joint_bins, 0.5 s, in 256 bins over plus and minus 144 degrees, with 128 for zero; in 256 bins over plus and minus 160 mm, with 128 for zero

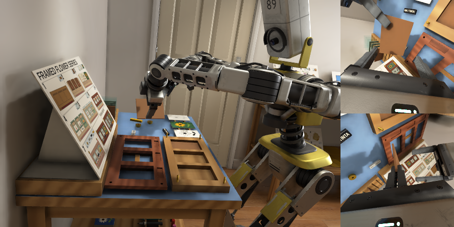R joints 117 76 -116 127 -97 37 -108, 460 -200 156, 60 49 -63, 4 77 64, 4. L joints 98 6 -95 59 -51 58 -138, 528 -128 166, -2 -68 -73, 4 73 -68, 98. Torso joints 287. Base. Camera 783 739 403, -36 -89 -28, -93 34 10

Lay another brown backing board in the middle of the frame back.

127 129 128 130 128 125 129 0 127 126 128 126 128 127 127 227 128 128 128 128
